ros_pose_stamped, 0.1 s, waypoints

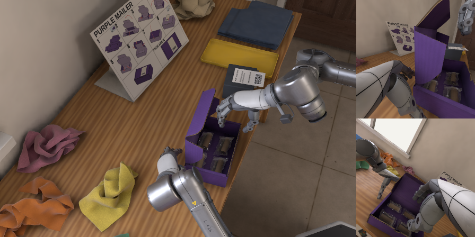R 590 7 967, 15 8 -98, 98 14 17, 54, tips 13 16 134, 25 86 136, 7 86 136, -11 87 132. L 695 115 818, -27 -52 -81, -80 59 -11, 104, tips 9 10 133, 25 -111 135, 6 -113 135, -12 -113 132. Base. Camera 427 696 1832, 29 -57 -77, -90 -44 -1
right_pose: {position: {x: 0.5899, y: 0.0073, z: 0.9670}, orientation: {x: 0.649, y: 0.756, z: 0.083, w: 0.031}}
right_gripper: {position: 0.0541}
right_thumb: {thumb_x: 0.0128, thumb_y: 0.0155, thumb_z: 0.1342}
right_index: {index_x: 0.0250, index_y: 0.0856, index_z: 0.1356}
right_middle: {middle_x: 0.0068, middle_y: 0.0860, middle_z: 0.1357}
right_ring: {ring_x: -0.0111, ring_y: 0.0865, ring_z: 0.1316}
left_pose: {position: {x: 0.6952, y: 0.1151, z: 0.8183}, orientation: {x: 0.415, y: -0.856, z: 0.184, w: 0.246}}
left_gripper: {position: 0.1037}
left_thumb: {thumb_x: 0.0088, thumb_y: 0.0102, thumb_z: 0.1327}
left_index: {index_x: 0.0249, index_y: -0.1111, index_z: 0.1353}
left_middle: {middle_x: 0.0063, middle_y: -0.1125, middle_z: 0.1352}
left_ring: {ring_x: -0.0118, ring_y: -0.1130, ring_z: 0.1316}
base: {forward: 0.0000, left: 0.0000, turn_left: 0.000}

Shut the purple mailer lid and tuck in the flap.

right_pose: {position: {x: 0.6392, y: 0.0429, z: 1.0370}, orientation: {x: 0.651, y: 0.757, z: 0.063, w: 0.007}}
right_thumb: {thumb_x: 0.0125, thumb_y: 0.0155, thumb_z: 0.1342}
right_index: {index_x: 0.0250, index_y: 0.0858, index_z: 0.1356}
right_middle: {middle_x: 0.0068, middle_y: 0.0858, middle_z: 0.1358}
right_ring: {ring_x: -0.0111, ring_y: 0.0867, ring_z: 0.1316}
left_pose: {position: {x: 0.6947, y: 0.1151, z: 0.8183}, orientation: {x: 0.415, y: -0.856, z: 0.184, w: 0.246}}
left_thumb: {thumb_x: 0.0089, thumb_y: 0.0094, thumb_z: 0.1326}
left_index: {index_x: 0.0251, index_y: -0.1122, index_z: 0.1352}
left_middle: {middle_x: 0.0063, middle_y: -0.1124, middle_z: 0.1352}
left_ring: {ring_x: -0.0117, ring_y: -0.1127, ring_z: 0.1315}
base: {forward: 0.0006, left: 0.0000, turn_left: 0.000}
